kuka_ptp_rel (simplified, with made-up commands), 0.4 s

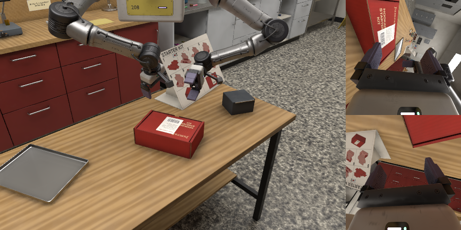R joints 81 9 -111 99 99 -68 29, 354 45 205, -36 3 -93, 78 -54 -32, 92. L joints 35 61 -100 133 134 62 9, 345 195 194, 88 -31 -38, 35 -12 93, 94. Torso joints 501. Base. Camera 1413 193 740, -84 -6 -53, -7 100 0

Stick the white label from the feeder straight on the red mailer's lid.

R: PTP_REL {A1 -14.79, A2 8.60, A3 4.74, A4 4.66, A5 23.87, A6 5.04, A7 10.34}
R: GRIP(63.0)
L: PTP_REL {A1 3.26, A2 4.99, A3 1.50, A4 2.00, A5 3.47, A6 -4.15, A7 0.24}
SET_torso({t1 1.6})
